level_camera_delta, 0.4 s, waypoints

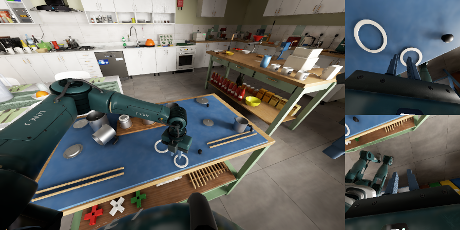R 368 220 151, -1 100 0, 97 1 26, 25. L 15 451 288, 0 100 0, 90 0 -45, 23. Base. Head 11 39. Camera 1313, 0 62 78, 100 0 0

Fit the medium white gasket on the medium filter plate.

R500500500 L499519500 B500500500
